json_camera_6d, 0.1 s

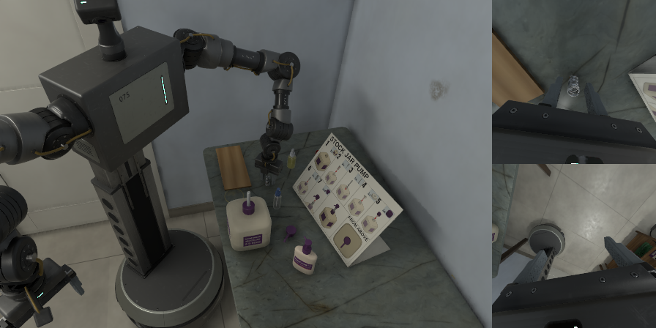R -388 300 723, 0 71 71, -56 59 -59, 110. L 96 68 1562, 0 70 71, 87 35 -35, 42. Base. Camera 1189, 0 -71 -71
{"right": {"position": [-0.388, 0.300, 0.723], "rotation": [0.830, 0.395, -0.393, -0.558, 0.587, -0.587], "gripper": 0.110}, "left": {"position": [0.096, 0.068, 1.562], "rotation": [0.494, -0.621, 0.608, 0.870, 0.350, -0.349], "gripper": 0.042}, "base": [0.000, 0.000, 0.000]}

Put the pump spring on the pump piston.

{"right": {"position": [-0.388, 0.300, 0.724], "rotation": [0.830, 0.395, -0.394, -0.558, 0.587, -0.587], "gripper": 0.110}, "left": {"position": [0.096, 0.076, 1.570], "rotation": [0.494, -0.621, 0.609, 0.870, 0.347, -0.351], "gripper": 0.042}, "base": [0.000, 0.000, 0.000]}
